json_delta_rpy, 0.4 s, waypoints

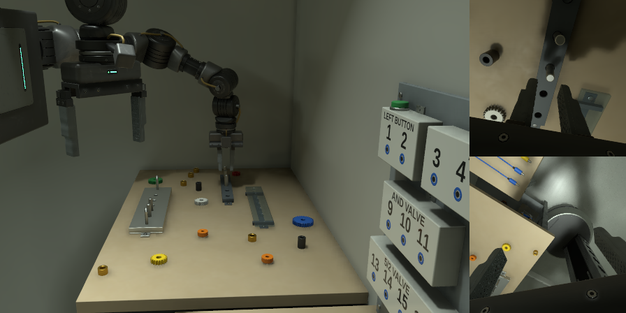R 419 -222 356, 0 0 -100, -59 -80 0, 110. L 545 548 83, 0 -1 -100, 99 11 0, 27. Base. Camera 654 -881 517, -5 96 -27, 100 6 0

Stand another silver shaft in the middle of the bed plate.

{"right": {"position": {"x": -0.5, "y": 0.0, "z": 0.3}}, "left": {"position": {"x": 1.4, "y": 6.2, "z": -33.3}, "rotation": {"roll": 0.3, "pitch": -0.2, "yaw": 0.1}}}
